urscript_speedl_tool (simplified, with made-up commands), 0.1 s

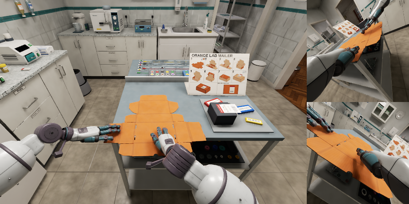R 51 627 395, -1 98 19, -7 -19 98, 31, tips 72 128 91, 38 178 120, 6 180 135. L -288 645 452, 18 98 13, -79 22 -57, 35, tips 73 -128 92, 37 -177 119, 6 -189 126. Base. Head 0 38. Camera 1457, 0 62 79, 100 0 0

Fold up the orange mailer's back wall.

right: speedl(in_tool([0.217, 0.044, 0.007, -0.04, -0.03, 0.12]), a=5)
right: rq_move(182)
right: set_thumb([0.000, 0.000, 0.000])
right: set_index([0.001, 0.025, -0.038])
right: set_middle([0.002, 0.028, -0.020])
left: speedl(in_tool([0.000, 0.000, 0.000, 0.00, 0.00, 0.00]), a=5)
left: rq_move(187)
left: set_thumb([0.000, 0.000, 0.000])
left: set_index([0.000, 0.000, 0.000])
left: set_middle([0.000, 0.000, 0.000])
set_base([0.000, 0.000, 0.00])
set_head([0.00, 0.00])
